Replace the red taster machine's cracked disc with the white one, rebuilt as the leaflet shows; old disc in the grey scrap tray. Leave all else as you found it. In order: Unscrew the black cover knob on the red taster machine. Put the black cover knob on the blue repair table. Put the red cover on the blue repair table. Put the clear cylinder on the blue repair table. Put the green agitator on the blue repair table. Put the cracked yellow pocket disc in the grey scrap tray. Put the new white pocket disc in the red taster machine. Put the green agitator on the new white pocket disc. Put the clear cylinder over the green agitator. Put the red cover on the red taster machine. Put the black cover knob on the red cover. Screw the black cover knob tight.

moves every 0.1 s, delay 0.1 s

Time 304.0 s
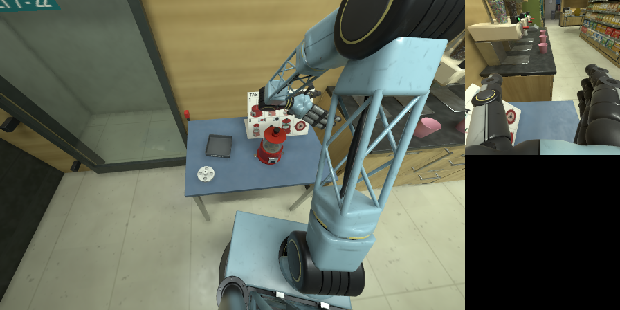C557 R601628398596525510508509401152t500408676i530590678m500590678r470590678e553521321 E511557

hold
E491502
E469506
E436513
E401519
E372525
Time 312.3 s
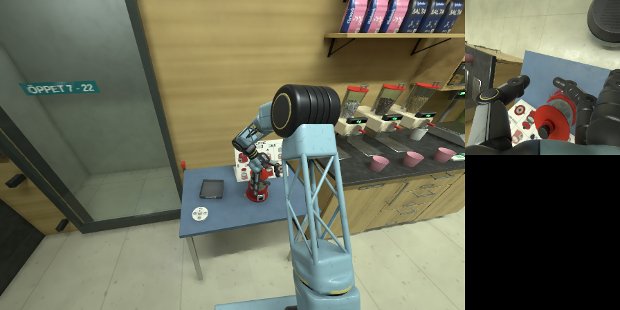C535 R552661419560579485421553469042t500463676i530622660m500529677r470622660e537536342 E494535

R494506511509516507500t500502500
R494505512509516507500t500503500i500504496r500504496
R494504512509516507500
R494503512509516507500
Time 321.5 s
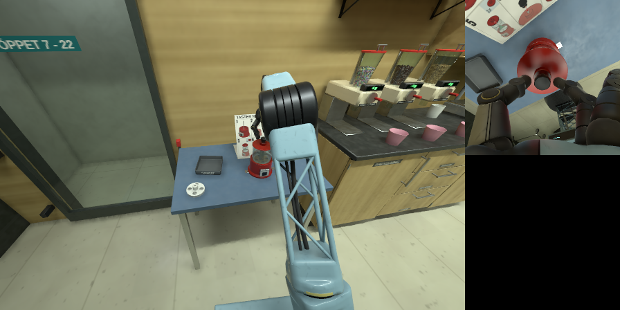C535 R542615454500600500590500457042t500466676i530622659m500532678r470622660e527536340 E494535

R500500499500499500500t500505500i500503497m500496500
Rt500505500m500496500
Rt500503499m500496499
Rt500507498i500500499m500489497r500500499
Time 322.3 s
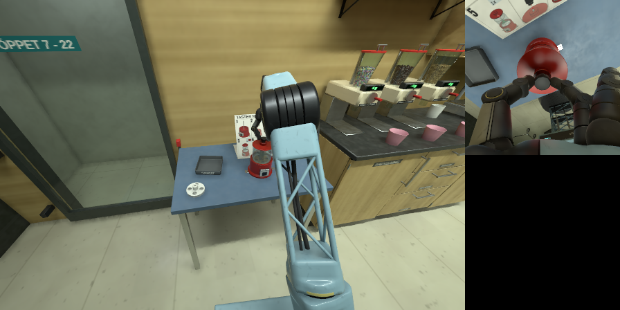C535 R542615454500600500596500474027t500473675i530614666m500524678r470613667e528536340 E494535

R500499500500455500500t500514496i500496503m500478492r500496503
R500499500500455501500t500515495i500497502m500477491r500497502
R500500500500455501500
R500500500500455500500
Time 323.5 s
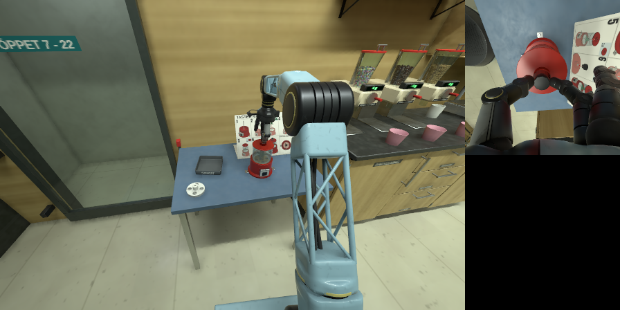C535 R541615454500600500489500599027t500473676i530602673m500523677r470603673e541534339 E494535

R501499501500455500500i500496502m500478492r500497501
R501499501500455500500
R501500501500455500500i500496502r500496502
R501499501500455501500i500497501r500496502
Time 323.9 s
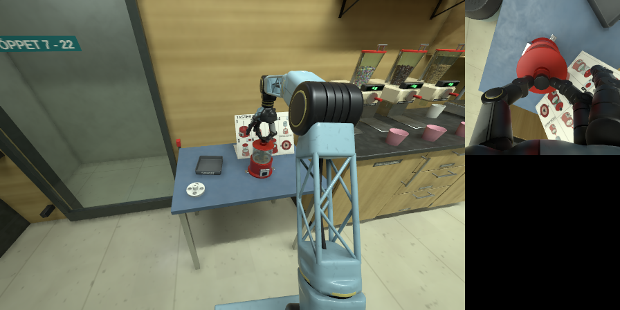C535 R541615454500600500431500573027t500473676i530598675m500523677r470600674e546534339 E494535

R502499502500455501500
R501500502500454500500
R501499502500454500500
R501499502500455500500
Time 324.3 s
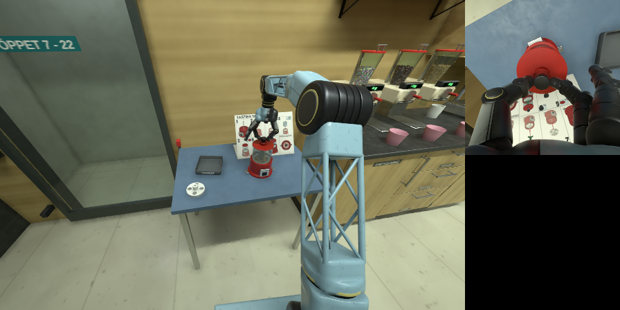C535 R541615454500600500401500516027t500473676i530595676m500523678r470597676e551534340 E494535

R501499502500455500500i500499500r500498500
R500499502501455500500
R500499502501455500500
R500499502501455500500
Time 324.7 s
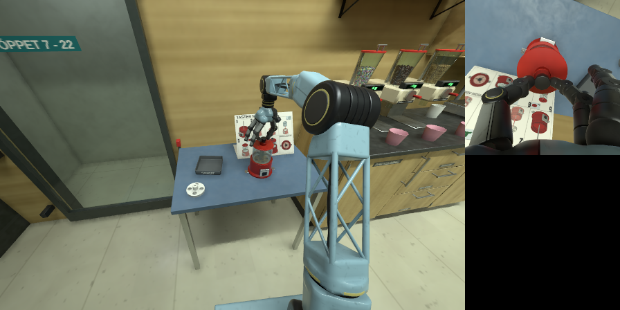C535 R541615453500600500412500453027t500473676i530594676m500523678r470594676e555535340 E494535

R500499502500455500500
R500499502500454500500
R500499502500453500500
R499499502501456500500
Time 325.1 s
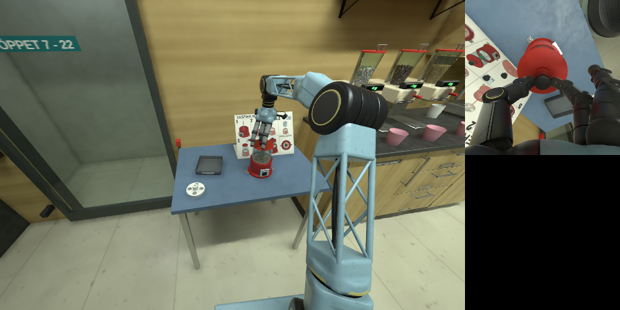C535 R542615453500600499458500409027t500474675i530594676m500524678r470594676e560536340 E494535

R499499501501472501500
R499499501500489501500
hold
hold
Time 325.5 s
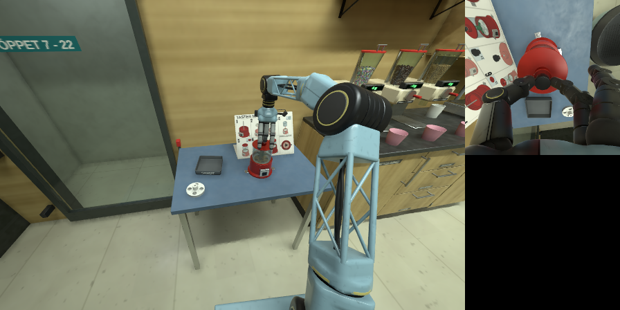C535 R542615454500600499492499400027t500474675i530594676m500524678r470594676e563537341 E494535

Rt500510497m500482494
Rt500504499m500494498
R499499501501501500500t500499500m500501500
R499499501501505500500
R499500500500520500500t500499500
R499500500500536500500t500499500m500499500
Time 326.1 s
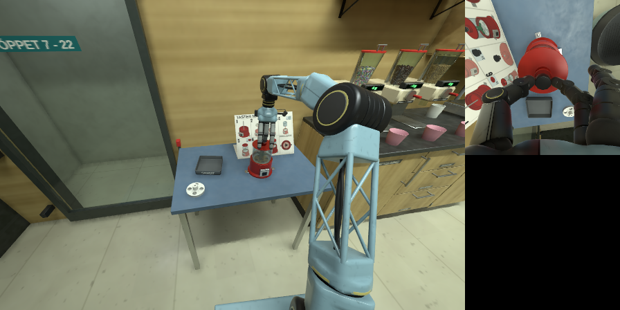C535 R542615454500600500489500401030t500473676i530594676m500527678r470594676e563537341 E494535

R499500500500545499500t500496500i500502499m500502500r500502499
R500500500500547499500t500493500i500511494m500506500r500511495
R500501500500547500500i500517491m500506499r500516491
R500500500500547500500i500522487m500504499r500521488
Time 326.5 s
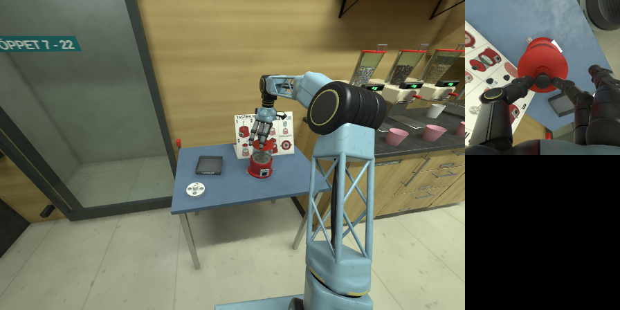C535 R541615454500600500437500423035t500470676i530596675m500529679r470597675e559536340 E494535

R500499500500547500500i500518489m500501500r500519487
R499500500500547500500i500514490r500514490
R500500500500546500500r500508493
R500499500500545500500i500504496
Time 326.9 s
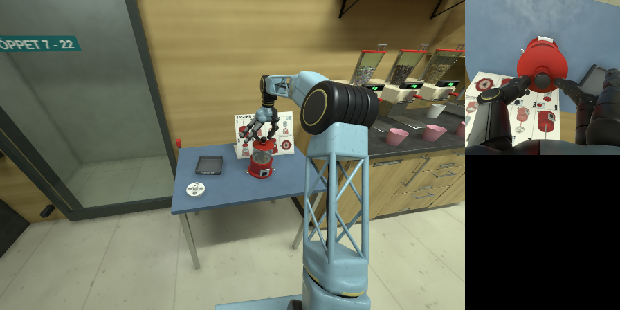C535 R541615454500600500402500479043t500466676i530620661m500533678r470620661e554535340 E494535

R500500500500545500500r500503498
R501500500500545499500i500502498
R500500500500545499500i500505496
R499500500500545500500i500505496
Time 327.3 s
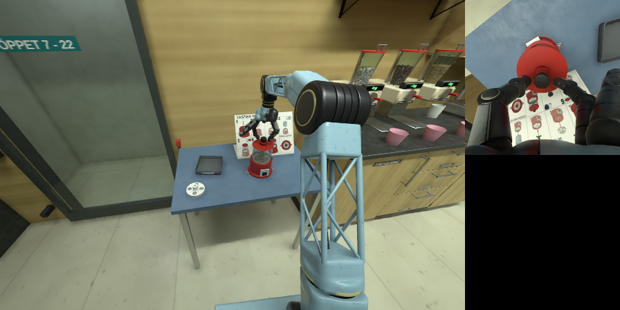C535 R542615454500600500410500543043t500466676i530621660m500532678r470625657e549534339 E494535

R500500500500545500500i500503497
R501500500500545500500
R500500500500544500500
R500500500500545500500i500503497
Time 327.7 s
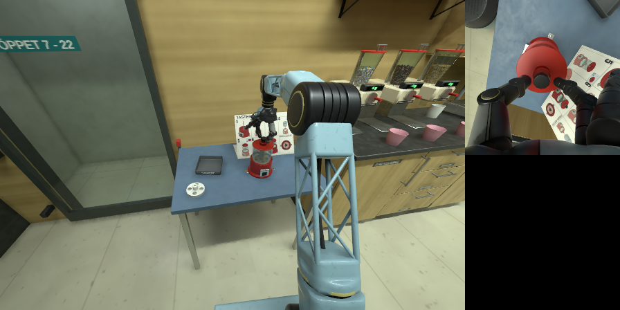C535 R541615454500600500454500589043t500466676i530623658m500532678r470625657e544534339 E494535

R500500500500545500500
R500500500500545500500
R501500499500545500500
R501500499500545500500
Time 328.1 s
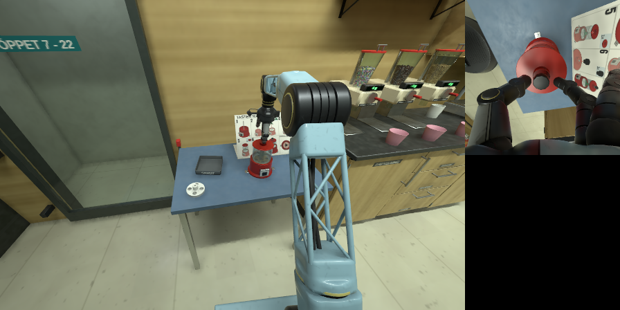C535 R541615454500600500517500599043t500466676i530623659m500532678r470625657e540534340 E494535

R500500500500545500500
R500500500500545499500
R500500500500545499500i500503497
R500500500500545500500
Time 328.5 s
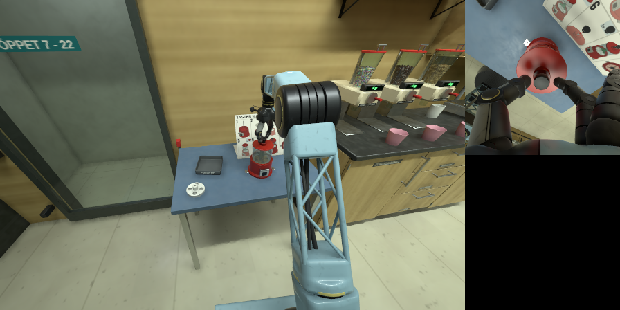C535 R541615454500600500573500568043t500466676i530623659m500532678r470625657e536535340 E494535

R500499500500545500500
R501499500500545500500
R500499500501546499500
R500500500500547499500
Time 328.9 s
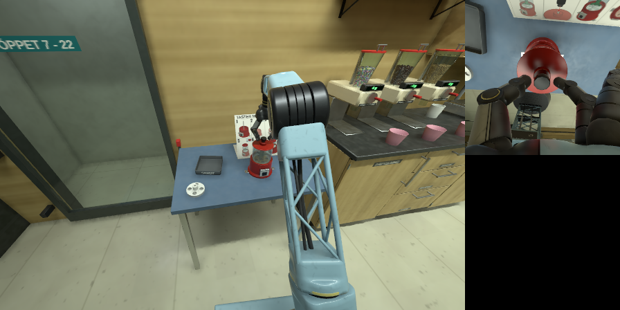C535 R542615454500600500599500510043t500466676i530622659m500532678r470625657e531535340 E494535

R499500499500547500500
R500501500500547500500
R501500499500547500500
R500500500500546499500
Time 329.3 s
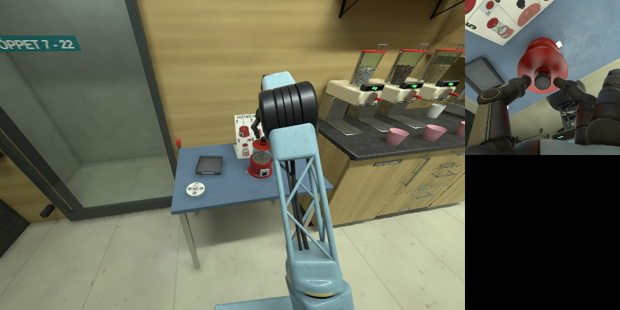C535 R542614454500600500584500445043t500466676i530622659m500532678r470625657e526536340 E494535

R500500500500535499500
R500500500500517500500
R500500500
hold
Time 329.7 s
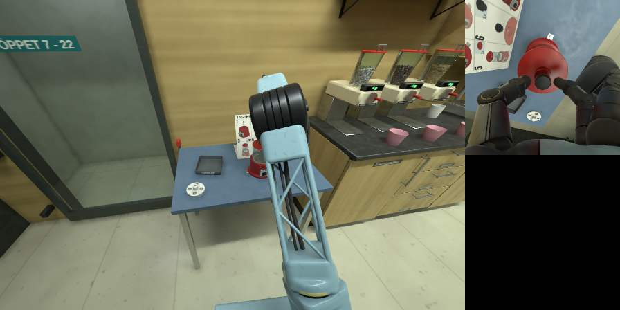C535 R542615454500600500549500413043t500466676i530622659m500532678r470625657e522537340 E494535

Ri500502498m500499500
Rt500504500m500496500
Rt500507500m500494500
Rt500510500i500503497
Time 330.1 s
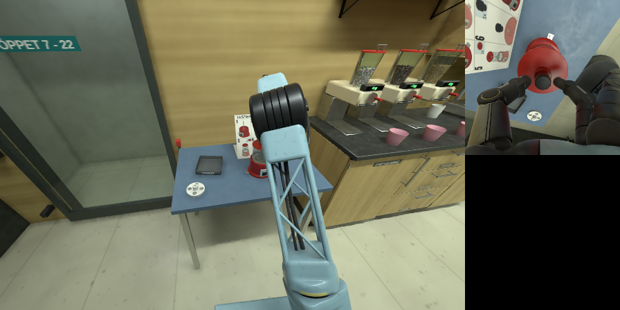C535 R542615454500600500549500413042t500466676i530622660m500531678r470625657e522537340 E494535

Rt500505500m500494500
R500500500500499500500t500505500m500494500
Rt500503499i500503497m500494498r500499501
Rt500509497i500500499m500486495r500495504
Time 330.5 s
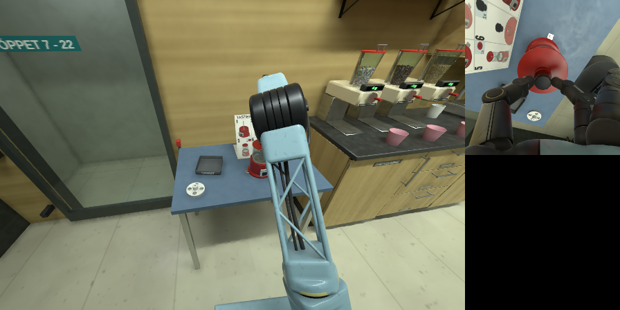C535 R542615454500600500549500413030t500473676i530621661m500526679r470625657e522537340 E494535

R500500500500499500500t500514495i500496503m500477491r500493506
R500500500500488500500t500514495i500494505m500477491r500493506
R500499500500470500500t500515495i500494504m500476491r500492506
R500499500500457500500i500496503r500492506
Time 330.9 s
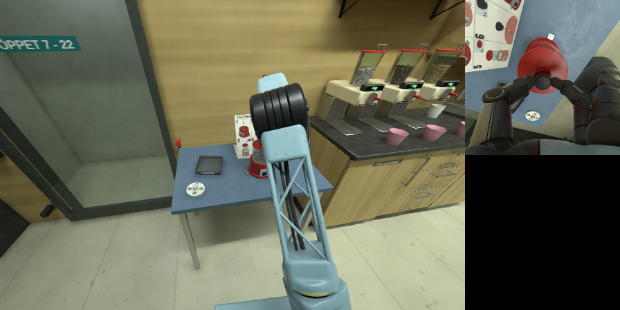C535 R542615454500600500555500416027t500474675i530614666m500525678r470619662e523537340 E494535

R500499500500453500500i500496502r500492506
R500499500500452500500i500494503r500492505
R501499500500453501500i500496502r500492505
R501499500500453501500i500493504
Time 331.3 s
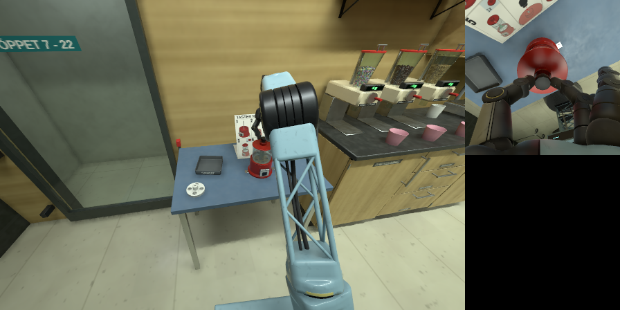C535 R541615454500600500594500466027t500474675i530608670m500524678r470610669e528536340 E494535

R501499500500453500500i500492504r500493504
R501499500500454500500
R501499500500455500500
R501499500500455501500i500495502r500497502
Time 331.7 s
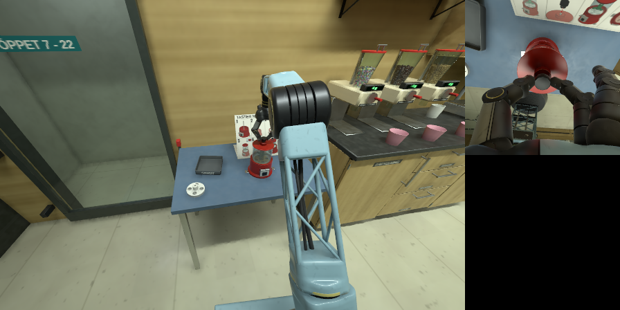C535 R541615454500600500595500531027t500474676i530600674m500524678r470602673e533535340 E494535

R501499500500455501500
R501499500500455500500
R501499500500455500500r500500499
R501499501500455500500
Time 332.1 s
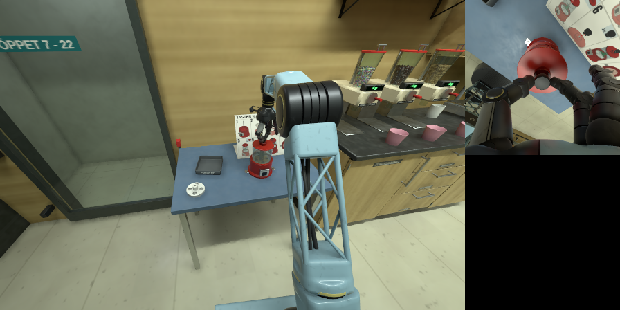C535 R541615454500600500557500582027t500474676i530595676m500524678r470599675e537534339 E494535

R501499501500455500500
R501499501500455500500m500478492r500497501
R501499501500455501500
R501499501500455501500
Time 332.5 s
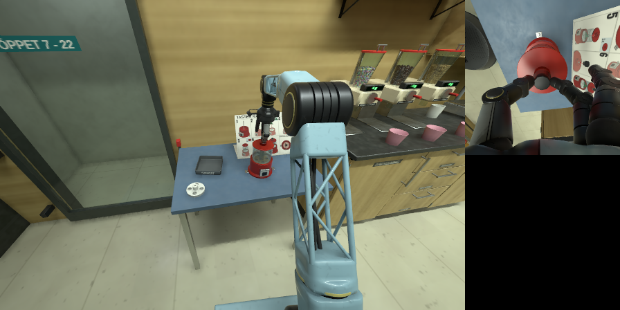C535 R541615454500600500496500600027t500473676i530595676m500523678r470599674e542534339 E494535

R501499501500454500500
R501499501500454500500
R501499501500455500500
R501499501500455500500
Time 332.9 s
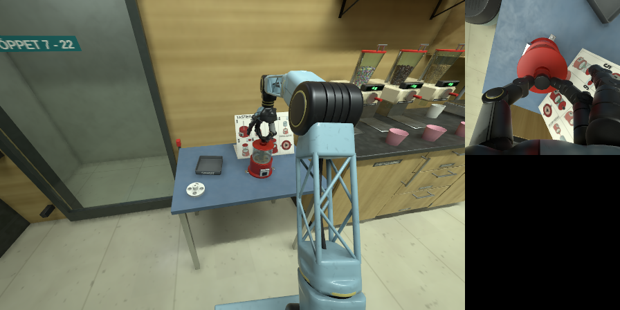C535 R541614454500600500436500576027t500473676i530595676m500524678r470596676e546534339 E494535

R501499501500455500500
R501499501500455501500
R500499501500455501500
R500499501500455500500
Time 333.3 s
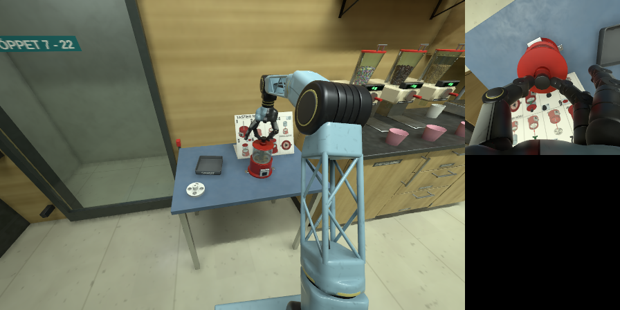C535 R541614453500600499403500522027t500473676i530595676m500524678r470596676e551534339 E494535

R500499501501455500500
R500499501501455500500
R500499501500455500500
R500499501500454500500
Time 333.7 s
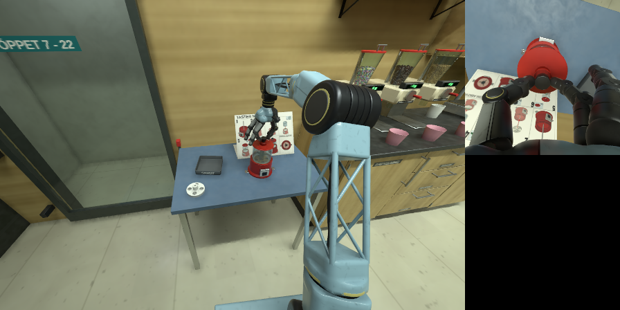C535 R541614453500600500409500459027t500474676i530595676m500524678r470596676e556535339 E494535

R500499501500453500500
R500499501500453500500
R499499501500453500500
R499499500500458501500
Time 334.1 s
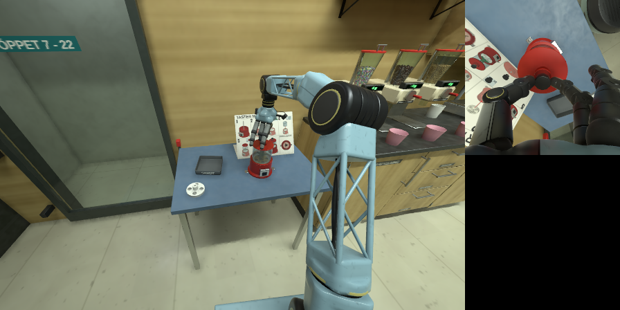C535 R542614453501600500454500411027t500474676i530595676m500524678r470596676e560536340 E494535

R499499500500475501500
hold
hold
Rt500513495m500480492r500499501
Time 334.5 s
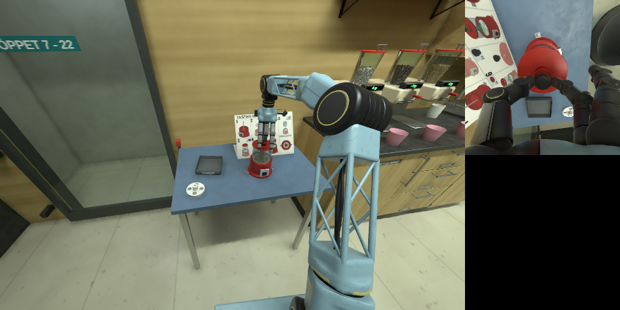C535 R542614454500600500491500400027t500474676i530595676m500524678r470596676e564537341 E494535

Rt500506498m500491497r500499500
Rt500499500m500500501r500500499
R499499500500504500500m500501500r500501500
R499499500500519500500t500499500r500501500
R500500500500535499500t500499500m500500499
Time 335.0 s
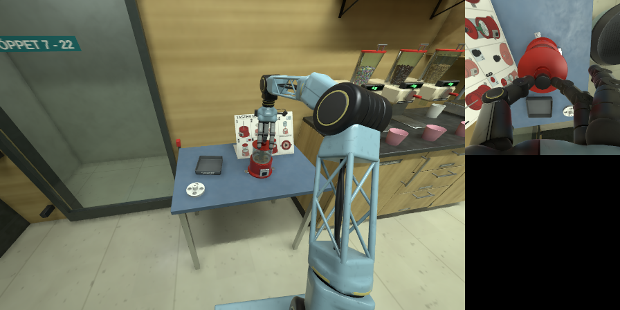C535 R541614454500600500489500401030t500472676i530595676m500526679r470595675e563537341 E494535

R500500500500545499500t500498500m500501500
R500500500500547500500t500494500i500505497m500505500r500505497
R501500500500547500500t500492500i500516492m500507500r500516491
R501500500500546500500t500495500i500517491m500505500r500519489
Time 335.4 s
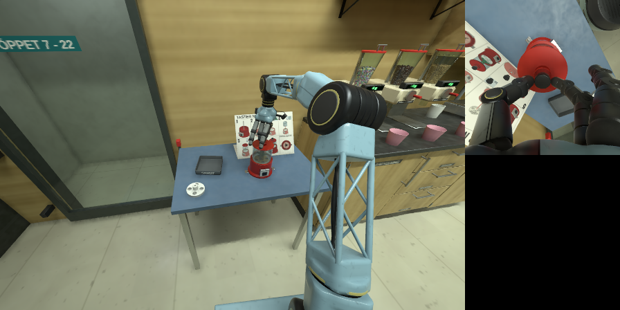C535 R541614454500600500437500423034t500470676i530595676m500528679r470597675e559536340 E494535

R500500500500546500500i500520487r500519488
R500500500500545500500i500515489r500514489
R500500500500545499500i500512491r500510492
R500500500500545499500i500507494
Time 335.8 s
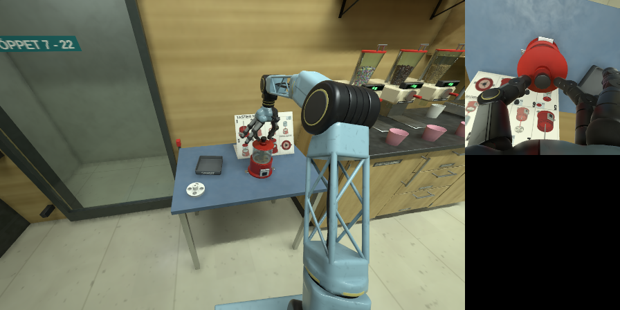C535 R541614454499600500403499478044t500466676i530617663m500532679r470618663e554535340 E494535

R499500500500545500500i500503497
R501500500500545500500r500501499
R500500500500545500500i500505496
R500500500500545500500i500505496
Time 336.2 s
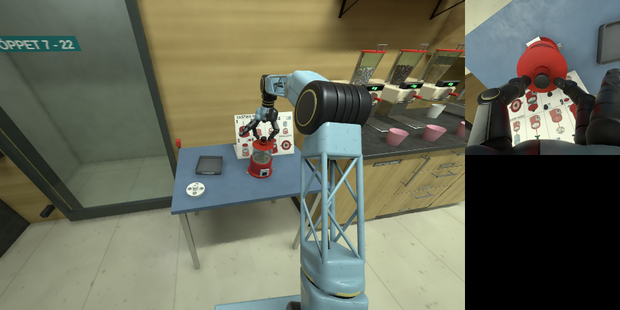C535 R541614454500600500409500541044t500466676i530620661m500532679r470624657e549534339 E494535

R500500500500545500500
R500500500500545500500
R500500500500545500500
R500499500500545500500
